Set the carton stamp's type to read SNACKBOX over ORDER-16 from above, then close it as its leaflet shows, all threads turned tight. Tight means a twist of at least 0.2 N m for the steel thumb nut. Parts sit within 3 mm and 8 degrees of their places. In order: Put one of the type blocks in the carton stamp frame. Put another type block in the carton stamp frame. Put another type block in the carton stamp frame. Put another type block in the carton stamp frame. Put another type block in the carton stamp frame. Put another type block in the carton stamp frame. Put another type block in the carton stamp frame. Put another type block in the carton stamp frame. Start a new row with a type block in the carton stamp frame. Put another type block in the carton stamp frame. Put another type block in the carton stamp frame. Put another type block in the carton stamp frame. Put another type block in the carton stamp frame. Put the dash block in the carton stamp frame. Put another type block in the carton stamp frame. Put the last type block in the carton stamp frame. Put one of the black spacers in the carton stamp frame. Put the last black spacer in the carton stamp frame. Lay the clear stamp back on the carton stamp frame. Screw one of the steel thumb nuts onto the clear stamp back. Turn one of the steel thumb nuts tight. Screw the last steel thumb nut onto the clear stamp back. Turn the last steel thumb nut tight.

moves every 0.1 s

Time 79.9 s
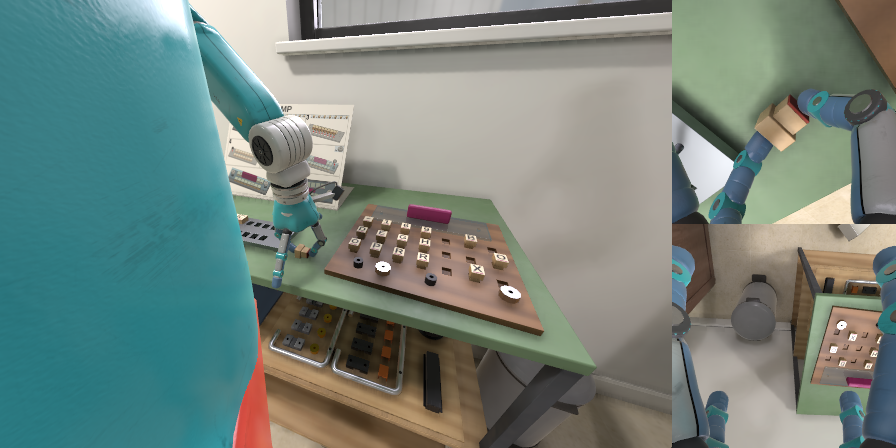C530 R595474255501600500451500587126t500427623i572500623m500572623r428500623e600452191 L483572348504599513595500469027t500521623i598500606m500481622r402500606e433469363 E560530

Lt500503500m500495501
Lt500500501m500497501
Lt500499501m500499501
hold
Lt500498500
Lt500499500
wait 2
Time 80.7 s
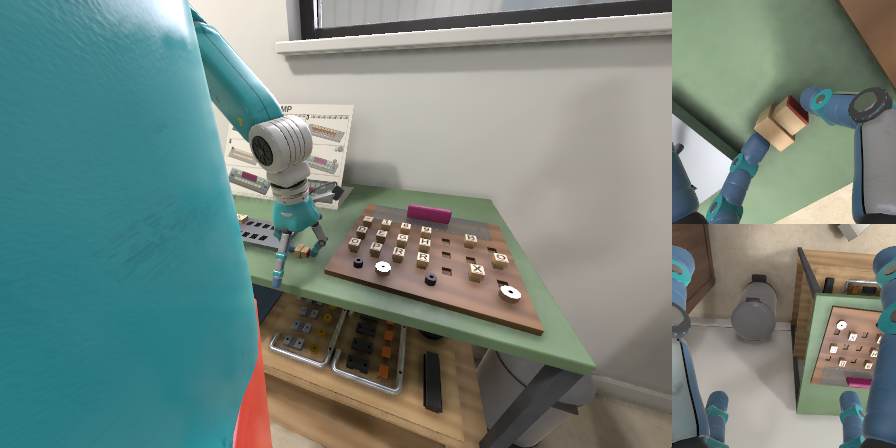C530 R595474255501600500451500587126t500427623i572500623m500572623r428500623e600452191 L483572348504599513595500469033t500523623i598500606m500477623r402500606e433469363 E560530

L499490501496500501500
L499482501493500503500
L500478501491500503500
L500479500491497502500
L500486500495482501500
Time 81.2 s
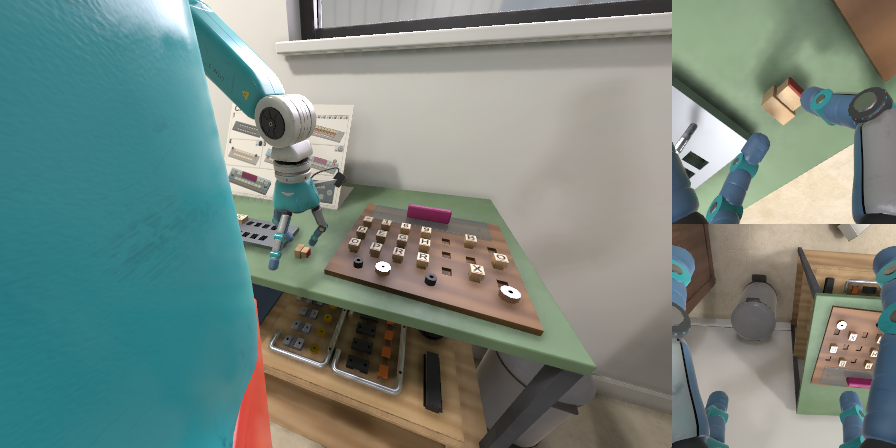C530 R595474255501600500451500587126t500427623i572500623m500572623r428500623e600452191 L483564348501600501596500471033t500523623i598500606m500477623r402500606e430462361 E560530

L500494500498466500500
L500499499499458500500
L500499500500456500500
L499499500500456500500
L499499500500457500500
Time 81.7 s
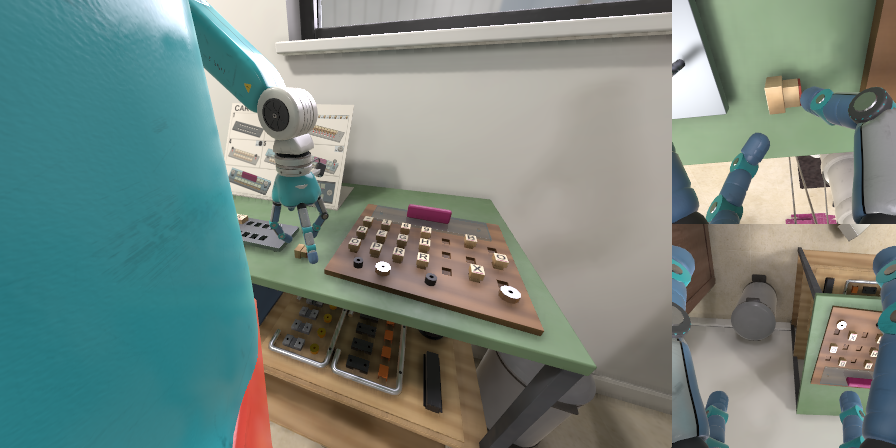C530 R595474255501600500451500587126t500427623i572500623m500572623r428500623e600452191 L483563348500600500591500542033t500523623i598500606m500477623r402500606e429462360 E560530

L499499499500457500500
L499499499500459500500
L498499500500469500500
L498499502500481500500
L498499502500486500500
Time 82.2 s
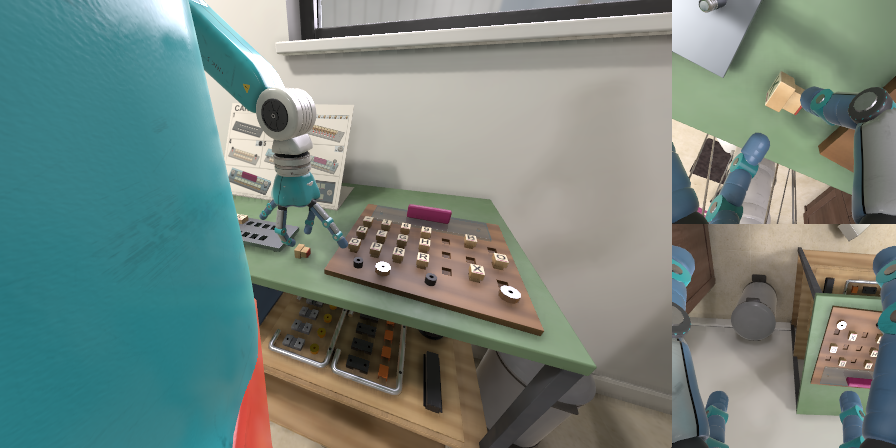C530 R595474255501600500451500587126t500427623i572500623m500572623r428500623e600452191 L483563348500600500550500587033t500523623i598500606m500477623r402500606e429462360 E560530

L498498501500486500500
L498498500500487500500
L497499501500489500500
L498499501500493500500
L499499500
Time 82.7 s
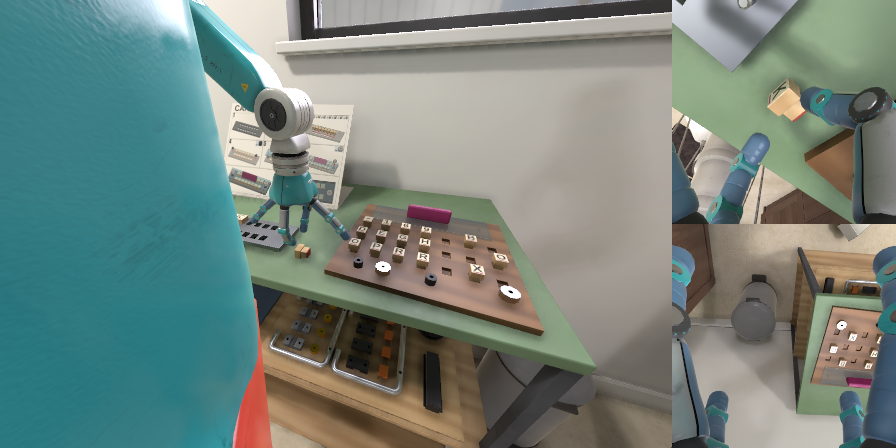C530 R595474255501600500451500587126t500427623i572500623m500572623r428500623e600452191 L482563349500600500531500595033t500523623i598500606m500477623r402500606e428462360 E560530

hold
hold
hold
Lt500498500m500502500
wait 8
L499500500
L498502500
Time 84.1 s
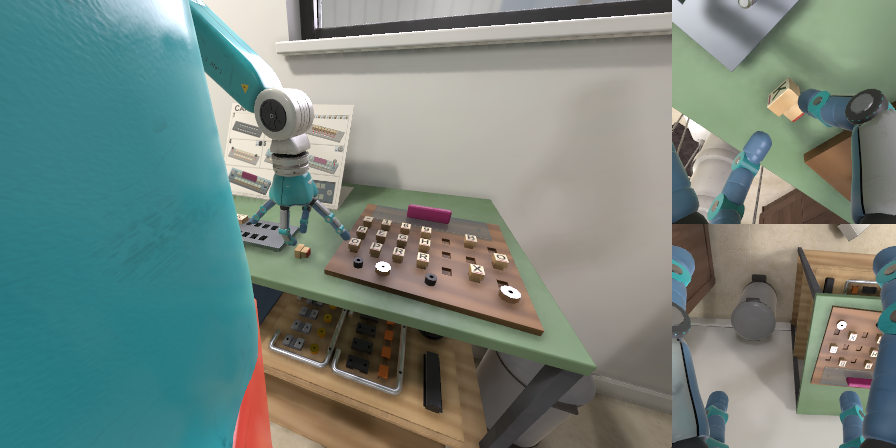C530 R595474255501600500451500587126t500427623i572500623m500572623r428500623e600452191 L482563349500600500531500595030t500521623i598500606m500478623r402500606e428462360 E560530

L498504500
L498504500
L498504500
L499505500
L499505500
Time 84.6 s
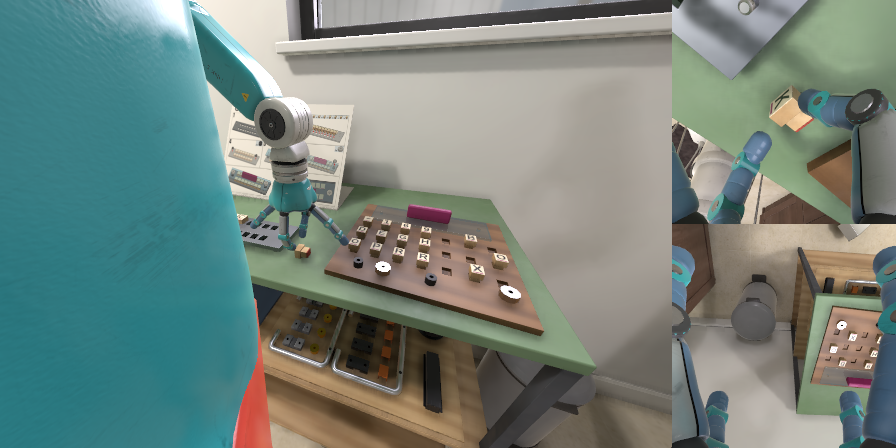C530 R595474255501600500451500587126t500427623i572500623m500572623r428500623e600452191 L481566349500600500531500595030t500521623i598500606m500479623r402500606e429464361 E560530

L499505500e504502502
L500504499e504502502
L500504499e504502502
L499505499
L500505500
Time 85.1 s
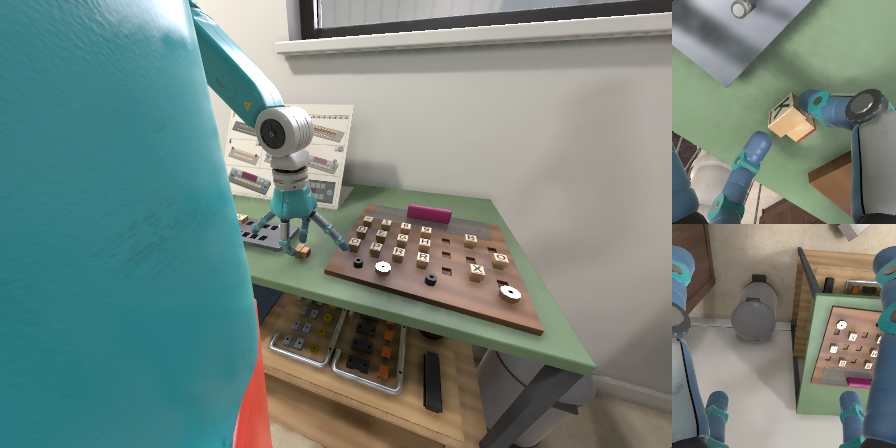C530 R595474255501600500451500587126t500427623i572500623m500572623r428500623e600452191 L481569349500600500531500595030t500521623i598500606m500479623r402500606e431465361 E560530

L499505500
L499504500
hold
hold
hold
Lt500495500m500504500
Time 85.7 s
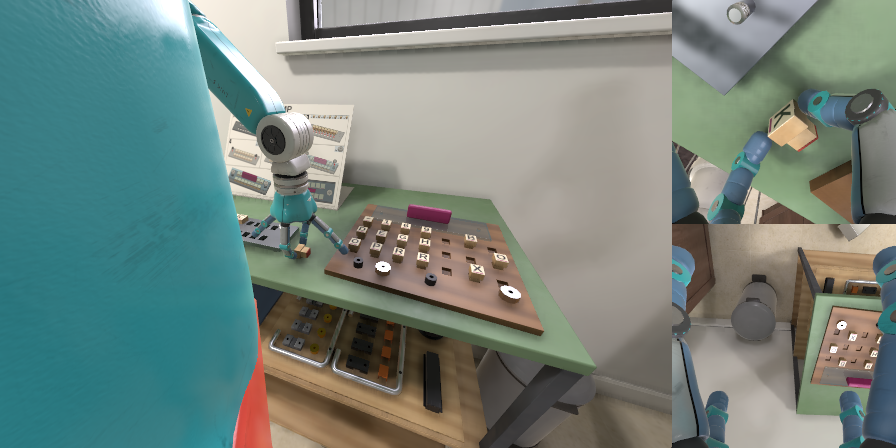C530 R595474255501600500451500587126t500427623i572500623m500572623r428500623e600452191 L481571349500600500531500595029t500521623i598500606m500479623r402500606e432466362 E560530

hold
Lm500504500
hold
Lm500503500
Lt500498500m500505500
hold
Lt500497499m500505499
Lm500505498
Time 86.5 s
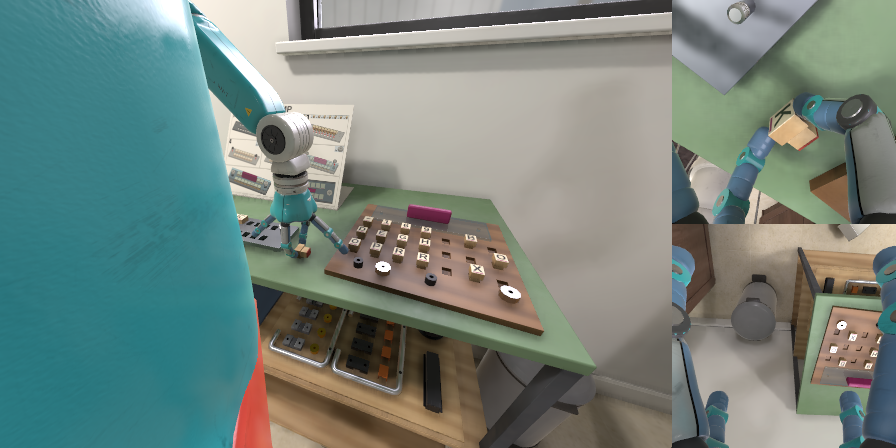C530 R595474255501600500451500587126t500427623i572500623m500572623r428500623e600452191 L481571349500600500531500595021t500517624i598500606m500483624r402500606e431466362 E560530

Lt500496498
hold
hold
L501490499
L504483498500501499500
L517485492499504498500
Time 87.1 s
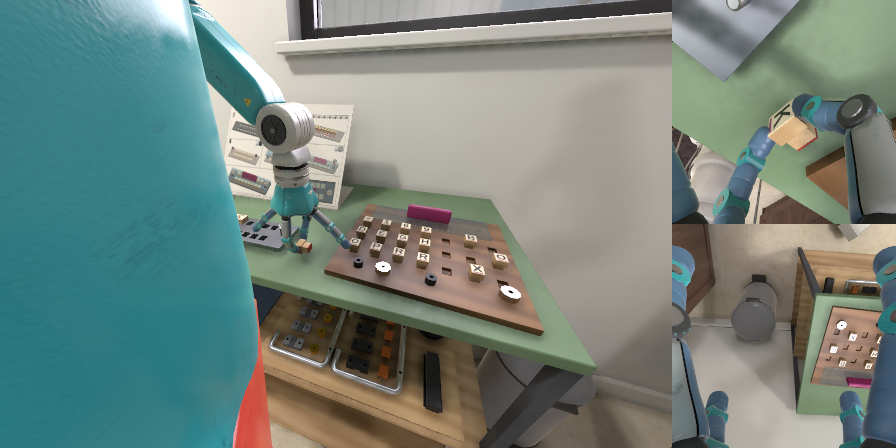C530 R595474255501600500451500587126t500427623i572500623m500572623r428500623e600452191 L483567348501600500532500595020t500516623i598500606m500483624r402500606e431464361 E560530

L528494486499507497500
L524506488
L512514494500502499500
L503511498
hold
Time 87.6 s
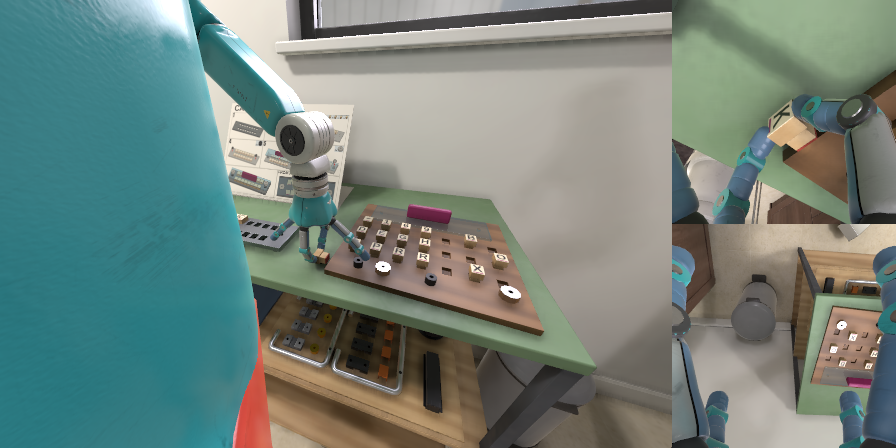C530 R595474255501600500451500587126t500427623i572500623m500572623r428500623e600452191 L491571344503600499537500593019t500516623i598500606m500484624r402500606e437471364 E560530

hold
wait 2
L500498499
L502498499
L502498499
L502498499
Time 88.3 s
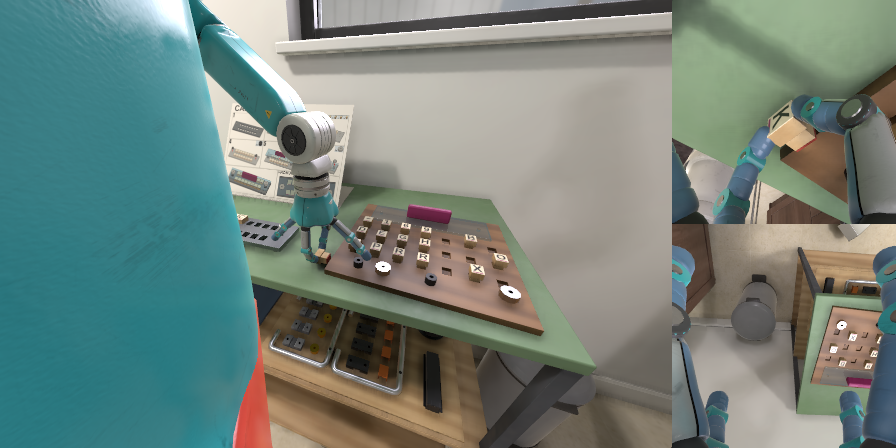C530 R595474255501600500451500587126t500427623i572500623m500572623r428500623e600452191 L492570344503600499537500593018t500516623i598500606m500484624r402500606e438471364 E560530

hold
L501499499
L501499499
L501499499
L501499499
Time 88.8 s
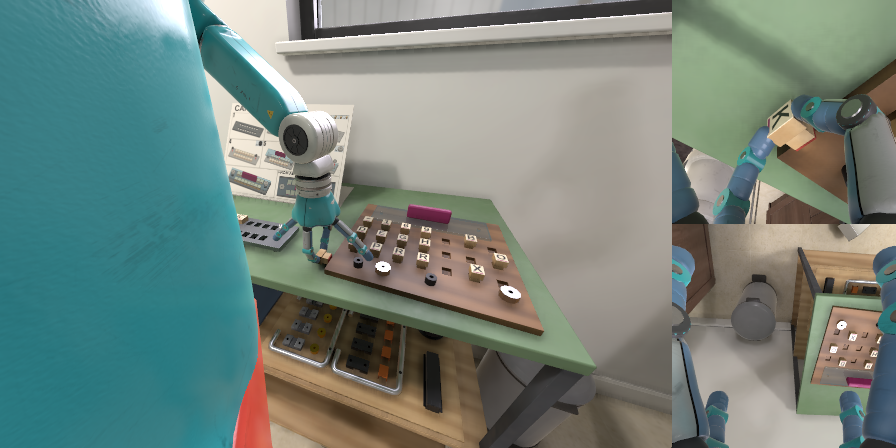C530 R595474255501600500451500587126t500427623i572500623m500572623r428500623e600452191 L492570343503600499537500593018t500516623i598500606m500484623r402500606e438471364 E560530

L502498499
hold
L501499499
L500499500
L499499500
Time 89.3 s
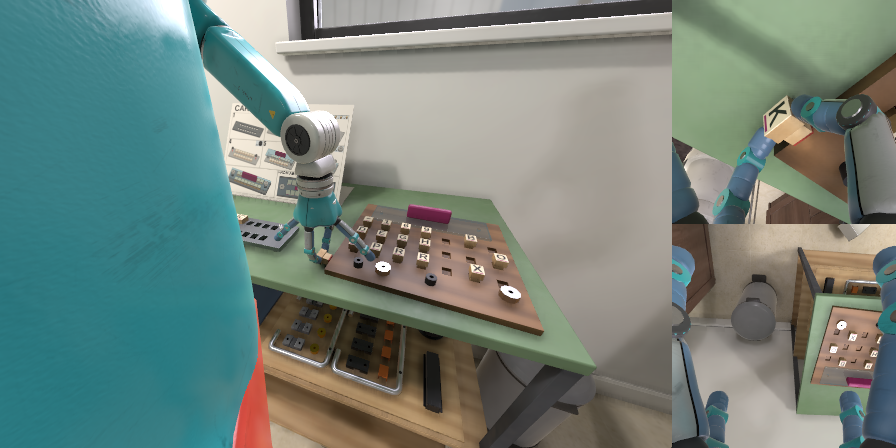C530 R595474255501600500451500587126t500427623i572500623m500572623r428500623e600452191 L493570343503600499537500593019t500516623i598500606m500484624r402500606e439472365 E560530

hold
hold
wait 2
L500499499
L502499499
L503496498
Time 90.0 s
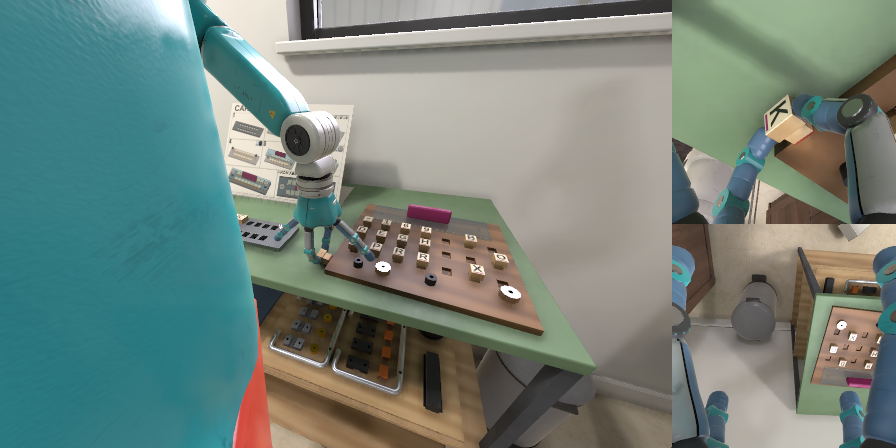C530 R595474255501600500451500587126t500427623i572500623m500572623r428500623e600452191 L493570343503600499537500593020t500517623i598500606m500483624r402500606e439472365 E560530

L503494498
L503493498
L504494498
L504495498
L504496498
